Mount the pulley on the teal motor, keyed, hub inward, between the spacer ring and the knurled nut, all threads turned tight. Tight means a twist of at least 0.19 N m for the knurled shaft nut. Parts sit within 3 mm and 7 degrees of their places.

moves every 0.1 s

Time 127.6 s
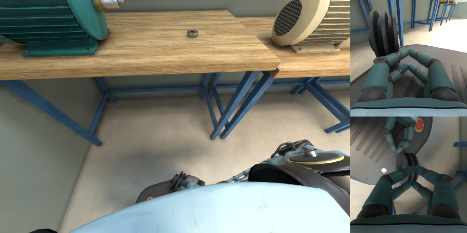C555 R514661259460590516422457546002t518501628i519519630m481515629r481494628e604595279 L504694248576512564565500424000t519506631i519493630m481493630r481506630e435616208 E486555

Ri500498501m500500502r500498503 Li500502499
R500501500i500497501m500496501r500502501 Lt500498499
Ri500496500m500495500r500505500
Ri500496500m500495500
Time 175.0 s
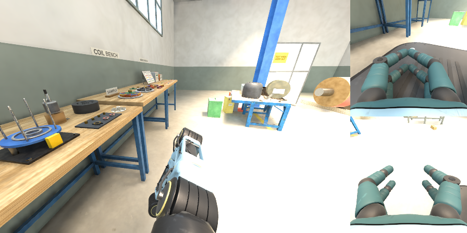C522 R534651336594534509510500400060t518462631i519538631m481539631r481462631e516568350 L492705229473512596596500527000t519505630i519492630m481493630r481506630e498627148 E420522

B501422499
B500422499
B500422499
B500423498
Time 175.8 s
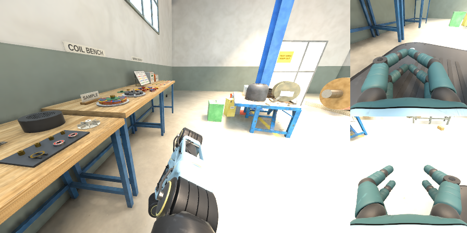C522 R534651336594534509510500400060t518462631i519538631m481539631r481462631e516568350 L492705229473512596596500527000t519505630i519492630m481493630r481506630e498627148 E420522

B500430499
B500432499
B501434499
Lt500499499 B501437499
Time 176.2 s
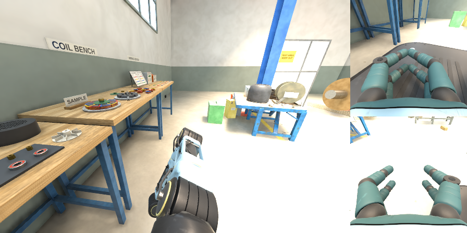C522 R534651336594534509510500400060t518462631i519538631m481539631r481462631e516568351 L492705229473512596596500527000t519505630i519492630m481493630r481506630e498627149 E420522

B501439499
B500442499
Lt500498499 B500445499
B500448499
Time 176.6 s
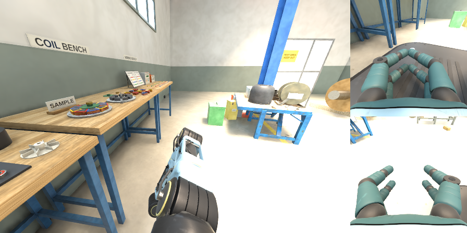C522 R534651336594534509510500400060t518462631i519538631m481539631r481462631e516568351 L492705229473512596596500527000t519506630i519492630m481493630r481506630e498627149 E420522

B501451499
B501455499
B500458499
B500462499
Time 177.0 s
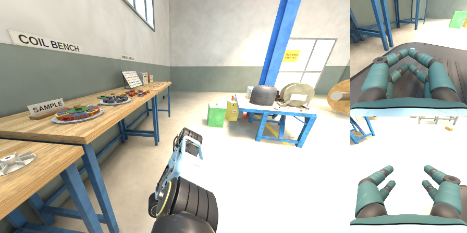C522 R534651336594534509510500400060t518462631i519538631m481539631r481462631e516568352 L492705229473512596596500527000t519506630i519492630m481493630r481506630e499627150 E420522

B500465500
B500469500
B500473500
B500477499
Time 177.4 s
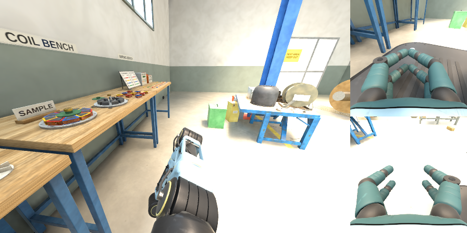C522 R534651336594534509510500400060t518462631i519538631m481539631r481462631e516568353 L492705229473512596596500527000t519506630i519492630m481493630r481506630e499627151 E420522

B500481499
Lt500497499 B500485500
B500490500
B500494500
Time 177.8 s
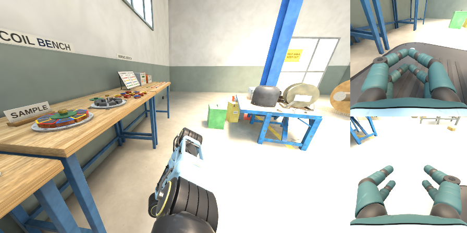C522 R534651336594534509510500400060t518462631i519538631m481539631r481462631e516568354 L492705229473512596596500527000t519505630i519492630m481493630r481506630e499627151 E420522

hold
B500497500
B500494500
B500489500
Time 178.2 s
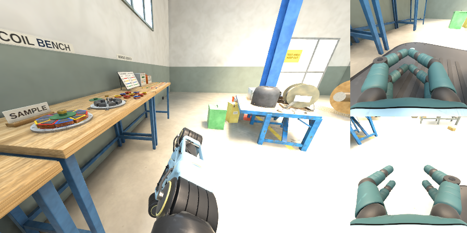C522 R534651336594534509510500400060t518462631i519538631m481539631r481462631e516568354 L492705230473512596596500527000t519505630i519492630m481493630r481506630e499627152 E420522

B500485500
B500481500
B500477499
B500472499
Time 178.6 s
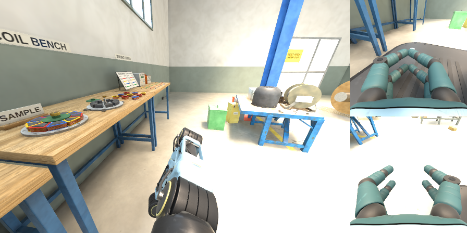C522 R534651336594534509510500400060t518462631i519538631m481539631r481462631e516568353 L492705230473512596596500527000t519505630i519492630m481493630r481506630e499627151 E420522

B500468500
B500465500
B500461500
B500457499
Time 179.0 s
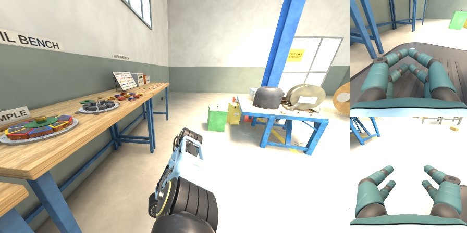C522 R534651337594534509510500400060t518462631i519538631m481539631r481462631e516568352 L492705230473512596596500527000t519505630i519492630m481493630r481506630e499627150 E420522

Lt500498499 B500454499
B500451499
B500447500
B500443500
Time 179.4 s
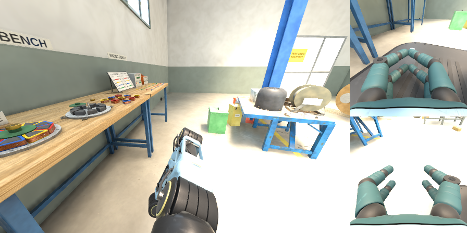C522 R534651336594534509510500400060t518462631i519538631m481539631r481462631e516568352 L492705230473512596596500527000t519505630i519492630m481493630r481506630e498627149 E420522

B500441499
B500438499
B500436499
B500433499
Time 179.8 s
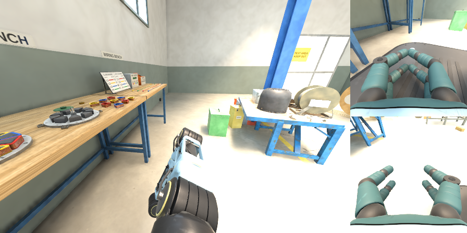C522 R534651336594534509510500400060t518462631i519538631m481539631r481462631e516568351 L492705230473512596596500527000t519505630i519492630m481493630r481506630e498627149 E420522

B500431499
B500429499
B500427499
B500426499
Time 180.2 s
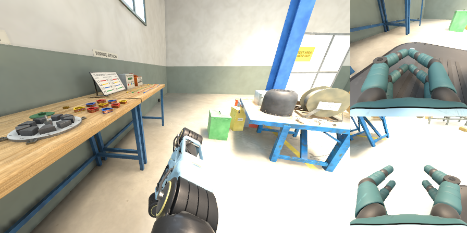C522 R534651336594534509510500400060t518462631i519538631m481539631r481462631e516568351 L492705230473512596596500527000t519505630i519492630m481493630r481506630e498627148 E420522

B500424499
B500423499
B500422499
B500422499
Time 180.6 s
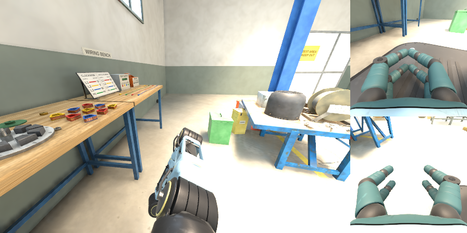C522 R534651336594534509510500400060t518462631i519538631m481539631r481462631e516568350 L492705230473512596596500527000t519505630i519492630m481493630r481506630e498627148 E420522

B500422499
B500422499
B500421499
B500421499
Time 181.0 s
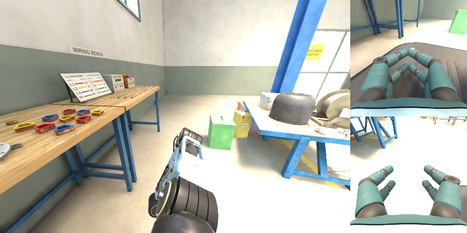C522 R534651336594534509510500400060t518462631i519538631m481539631r481462631e516568350 L492705230473512596596500527000t519505630i519492630m481493630r481506630e498627148 E420522

B500422499
B500423499
B500424499
B500425499
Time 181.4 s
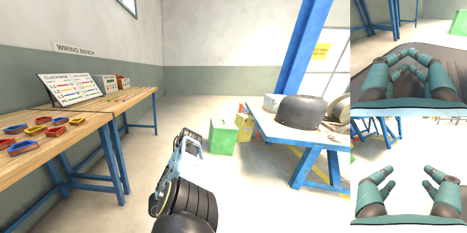C522 R534651336594534509510500400060t518462631i519538631m481539631r481462631e516568350 L492705229473512596596500527000t519505630i519492630m481493630r481506630e498627148 E420522

B500427499
B500429499
B500430499
B500432500
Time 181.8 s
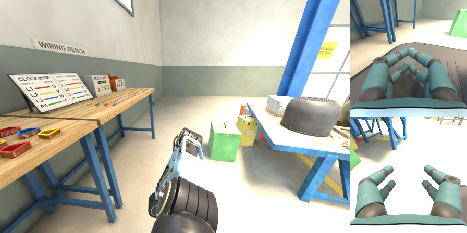C522 R534651336594534509510500400060t518462631i519538631m481539631r481462631e516568351 L492705230473512596596500527000t519505630i519492630m481493630r481506630e498627149 E420522

B500435500
B500437499
B500440499
B500443499
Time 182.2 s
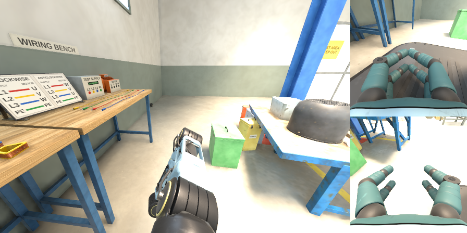C522 R534651336594534509510500400060t518462631i519538631m481539631r481462631e516568351 L492705229473512596596500527000t519505630i519492630m481493630r481506630e498627149 E420522

B500446499
B500449499
B500452500
B500456500
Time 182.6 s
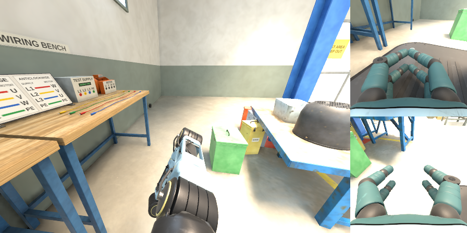C522 R534651336594534509510500400060t518462631i519538631m481539631r481462631e516568352 L492705229473512596596500527000t519505630i519492630m481493630r481506630e499627150 E420522

B500459500
B500463499
B500467499
B500472499
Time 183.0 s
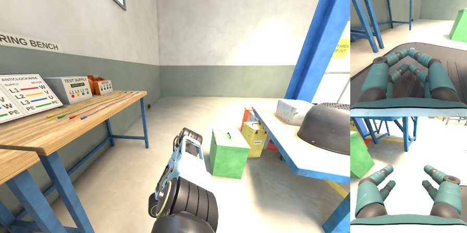C522 R534651336594534509510500400060t518462631i519538631m481539631r481462631e516568353 L492705229473512596596500527000t519505630i519492630m481493630r481506630e499627150 E420522

B500475500
B500479500
B500483500
B500488500
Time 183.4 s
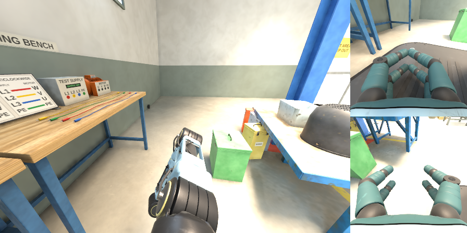C522 R534651336594534509510500400060t518462631i519538631m481539631r481462631e516568353 L492705229473512596596500527000t519505630i519492630m481493630r481506630e499627151 E420522

B500492500
hold
hold
hold
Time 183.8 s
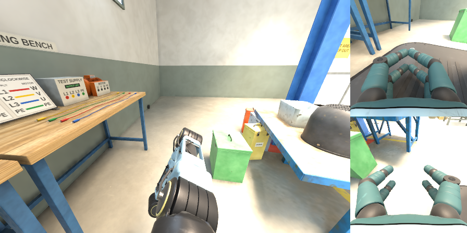C522 R534651336594534509510500400060t518462631i519538631m481539631r481462631e516568354 L492705229473512596596500527000t519505630i519492630m481493630r481506630e499627152 E420522

B500499500
B501495500
B503489501
B505483502
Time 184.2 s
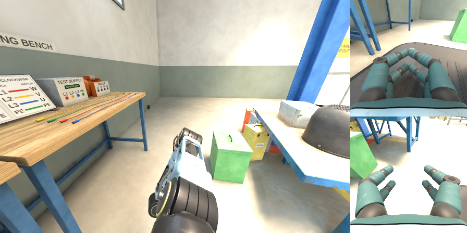C522 R534651337594534509510500400060t518462631i519538631m481539631r481462631e516568354 L492705230473512596596500527000t519505630i519492630m481493630r481506630e499627152 E420522

B507476502
B509470502
B511464502
B512459503
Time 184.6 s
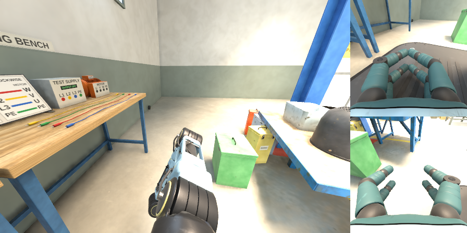C522 R534651336594534509510500400060t518462631i519538631m481539631r481462631e517568352 L492705230473512596596500527000t519505630i519492630m481493630r481506630e499627150 E420522

B513454504
B515449504
B517444504
B518440505
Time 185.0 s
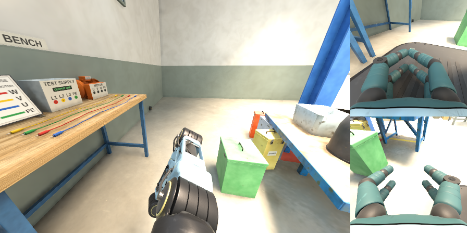C522 R534651336594534509510500400060t518462631i519538631m481539631r481462631e517568351 L492705230473512596596500527000t519505630i519492630m481493630r481506630e499627149 E420522

B518437505
B519434505
B520432505
B521430506
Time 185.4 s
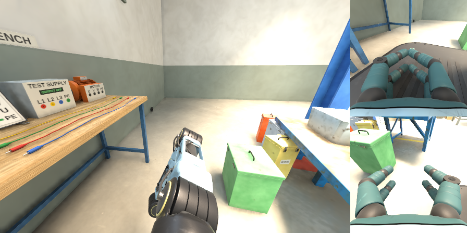C522 R534651336594534509510500400060t518462631i519538631m481539631r481462631e517568351 L492705230473512596596500527000t519505630i519492630m481493630r481506630e499627148 E420522

B521428506
B522427506
B522427506
B521428506
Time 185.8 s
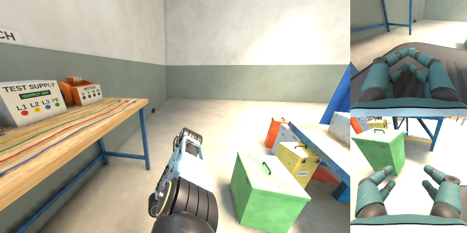C522 R534651336594534509510500400060t518462631i519538631m481539631r481462631e517568350 L492705229473512596596500527000t519505630i519492630m481493630r481506630e499627148 E420522

B521429505
B521430505
B520432505
Lt500499499 B519434505
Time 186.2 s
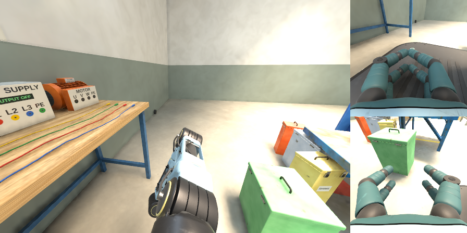C522 R534651336594534509510500400060t518462631i519538631m481539631r481462631e517568350 L492705229473512596596500527000t519505630i519492630m481493630r481506630e499627148 E420522

B518438505
B517442505
B516446504
Lt500498500 B515450504
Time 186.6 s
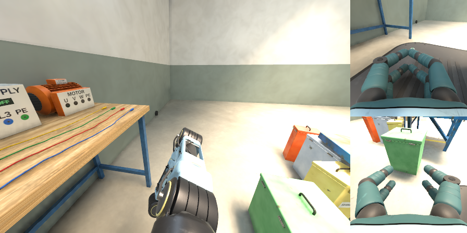C522 R534651336594534509510500400060t518462631i519538631m481539631r481462631e517568351 L492705229473512596596500527000t519506630i519492630m481493630r481506630e499627149 E420522

B513455504
B511461503
B510467502
B508472502
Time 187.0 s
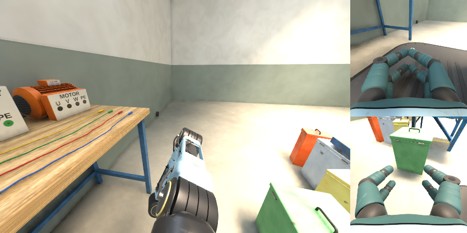C522 R534651336594534509510500400060t518462631i519538631m481539631r481462631e517568352 L492705229473512596596500527000t519506631i519492630m481493630r481506630e499627150 E420522

Lt500498499 B506478502
B504485501
B503492501
B501496500
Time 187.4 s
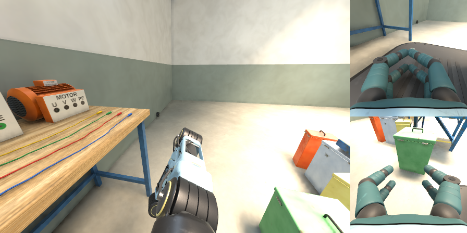C522 R534651336594534509510500400060t518462631i519538631m481539631r481462631e516568354 L492705229473512596596500527000t519505630i519492630m481493630r481506630e499627152 E420522

Lt500498499 B500497500
B500493500
B501489500
B501484500
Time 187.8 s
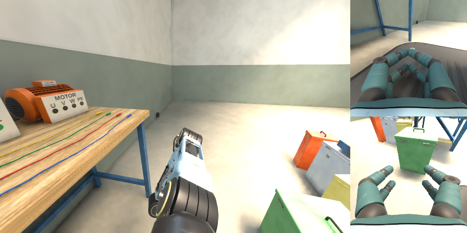C522 R534651336594534509510500400060t518462631i519538631m481539631r481462631e516568354 L492705230473512596596500527000t519505630i519492630m481493630r481506630e499627151 E420522

B501480500
B501476501
B501472500
B501468500
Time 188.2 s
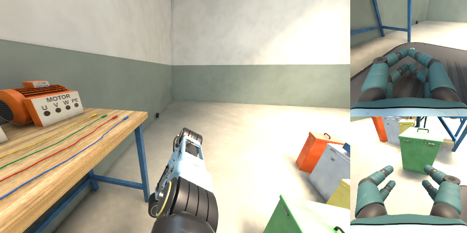C522 R534651336594534509510500400060t518462631i519538631m481539631r481462631e516568353 L492705230473512596596500527000t519505630i519492630m481493630r481506630e499627151 E420522

B501464500
B502460501
B502457500
B502453500
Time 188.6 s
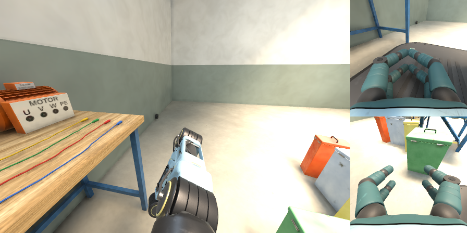C522 R534651336594534509510500400060t518462631i519538631m481539631r481462631e516568352 L492705230473512596596500527000t519505630i519492630m481493630r481506630e499627150 E420522

B502450500
B502447501
B503444501
B503441501
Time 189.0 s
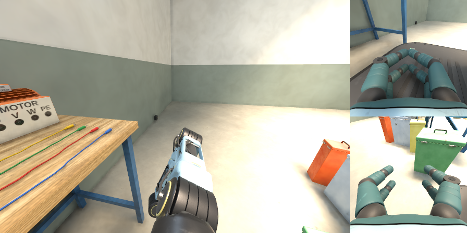C522 R534651336594534509510500400060t518462631i519538631m481539631r481462631e516568352 L492705230473512596596500527000t519505630i519492630m481493630r481506630e499627149 E420522

B503438500
B502435500
B503433500
B503431501
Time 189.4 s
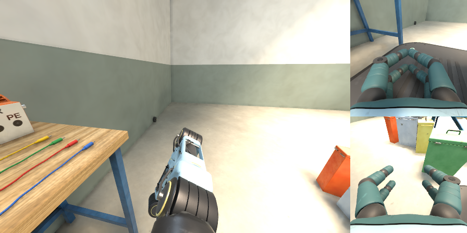C522 R534651336593534509510500400060t518462631i519538631m481539631r481462631e516568351 L492705230473512596596500527000t519505630i519492630m481493630r481506630e498627149 E420522

B503429501
B503427501
B503425500
B503424500
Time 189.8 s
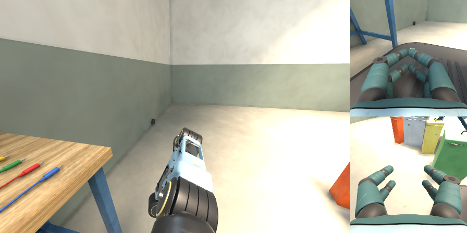C522 R534651336594534509510500400060t518462631i519538631m481539631r481462631e516568350 L492705230473512596596500527000t519505630i519492630m481493630r481506630e499627148 E420522

B503423500
B503423501
B503422501
B504422501
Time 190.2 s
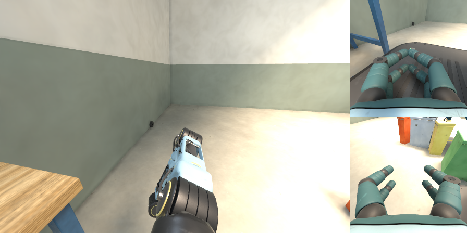C522 R534651336594534509510500400060t518462631i519538631m481539631r481462631e516568350 L492705230473512596596500527000t519505630i519492630m481493630r481506630e498627148 E420522

B504421500
B504421500
B503422501
B503423501
